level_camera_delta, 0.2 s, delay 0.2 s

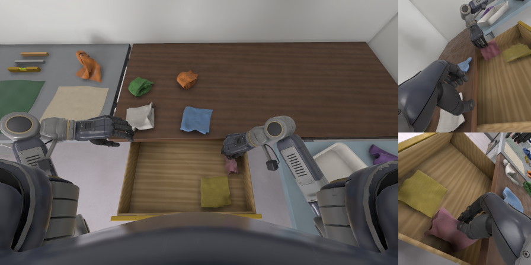R 130 625 210, 5 100 0, -100 5 0, 0, tips 16 38 125, 22 52 126, 5 52 125, -12 47 122, -27 49 109. L -261 510 225, 33 94 9, -90 34 -26, 43, tips 15 -18 124, 21 -76 125, 4 -75 125, -12 -76 121, -28 -77 109. Base. Head 0 63. Camera 1412, 0 89 45, 100 0 0

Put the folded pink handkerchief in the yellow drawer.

R476503500500500495500t505539478i496476488m500490495r500501500l500500500 L500500500500500500501t500500500i500499500m500499500r500500500l500500500 E500500
